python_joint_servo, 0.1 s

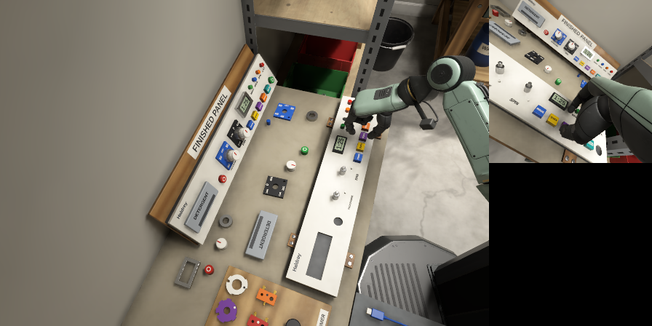R joints 71 -3 113 28 -85 -47, 315 -357 921, 1 0 -100, 93 -36 1, 17, tips 19 31 149, 20 81 150, 8 53 90, -13 48 80. Torso joints 763. Camera 562 160 1646, 10 -51 -85, -99 -2 -10
arm.servo_j([1.247, -0.053, 1.971, 0.495, -1.480, -0.812])
arm.gripper.move(0.017)
arm.move_thumb(0.019, 0.031, 0.149)
arm.move_index(0.020, 0.081, 0.150)
arm.move_middle(0.008, 0.053, 0.090)
arm.move_ring(-0.013, 0.048, 0.080)
torso.move(0.763)

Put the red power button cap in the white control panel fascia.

arm.servo_j([1.137, -0.056, 1.991, 0.497, -1.498, -0.809])
arm.gripper.move(0.018)
arm.move_thumb(0.019, 0.030, 0.149)
arm.move_index(0.020, 0.082, 0.150)
arm.move_ring(-0.013, 0.049, 0.080)
